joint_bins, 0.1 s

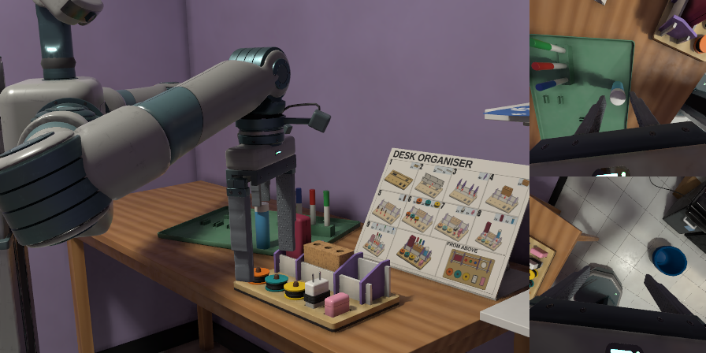R joints 88 93 -67 132 -76 105 -100, 349 -480 972, 0 0 -100, -63 -78 0, 128. L joints 90 61 -90 119 90 -89 25, 515 324 860, 0 0 -100, -55 -83 0, 56. Torso joints 608. Base. Camera 158 -1353 1269, 21 96 -20, 97 -22 -4

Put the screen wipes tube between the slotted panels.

128 128 128 128 128 128 128 255 126 128 127 128 126 130 128 112 128 128 128 128
